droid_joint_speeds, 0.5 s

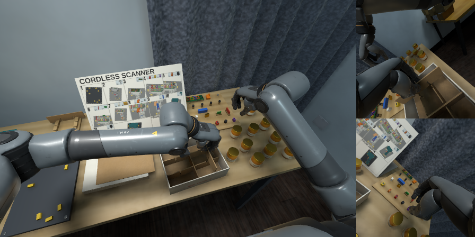R joints -2 44 6 128 38 -79 13, 514 -358 165, 8 -6 -100, 99 14 7, 18, tips 17 30 123, 25 64 124, 6 64 125, -13 40 67. L joints 67 28 -80 111 60 -45 10, 408 -191 107, 5 -8 -100, -2 100 -8, 0, tips 17 -39 123, 24 -54 124, 6 -53 124, -14 -43 56. Torso joints 658. Base. Camera 127 -18 611, 66 -15 -74, -22 -97 0

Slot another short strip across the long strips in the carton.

[0.00, 0.00, 0.00, 0.00, 0.00, 0.00, 0.00, 0.81, 0.000, 0.000, 0.000, 0.000, 0.000, 0.000, 0.000, 0.000, 0.000, 0.000, 0.000, 0.000, -0.01, -0.02, 0.01, -0.09, 0.20, 0.04, -0.13, 1.00, 0.000, 0.000, 0.000, 0.000, 0.000, 0.000, 0.000, 0.000, 0.000, 0.000, 0.000, 0.000, 0.000, 0.000, 0.000, 0.000]
